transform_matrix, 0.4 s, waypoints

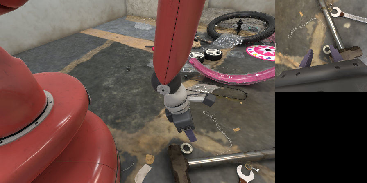R 411 -265 92, 24 -31 -92, -80 -60 0, 56. Camera 87 -365 523, 54 55 -63, 66 -74 -8
matrix: 0.553 -0.798 0.239 0.411 -0.734 -0.603 -0.314 -0.265 0.395 -0.002 -0.919 0.092; gripper: 0.056

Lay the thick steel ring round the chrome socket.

matrix: 0.553 -0.798 0.240 0.398 -0.733 -0.603 -0.314 -0.277 0.395 -0.002 -0.919 0.078
